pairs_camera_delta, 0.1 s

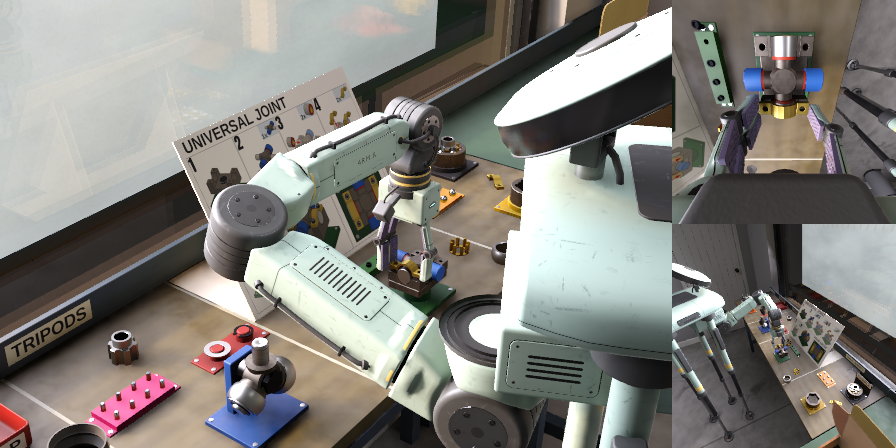R 115 64 1500, 0 87 49, 80 29 -53, 62. Base. Camera 876, 0 -87 -49

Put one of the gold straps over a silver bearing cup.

position x=+0 y=+5 z=+3 rotation rx=+0.1 ry=+0.4 rz=+0.3 grip=+10 | base forward=+0 left=+0 turn_left=+0.0
